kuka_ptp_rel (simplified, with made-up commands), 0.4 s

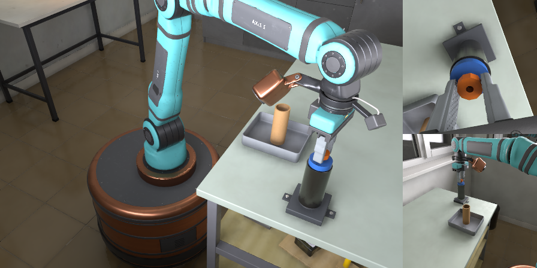R joints 32 11 81 0 88 168, 662 -369 175, 0 0 -100, -33 -95 0, 27. Camera 643 -1002 686, -30 72 -62, 93 38 -1

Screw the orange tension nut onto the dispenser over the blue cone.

PTP_REL {A1 -0.10, A2 -0.18, A3 0.15, A4 -0.27, A5 -0.21, A6 -47.20}
GRIP(39.2)
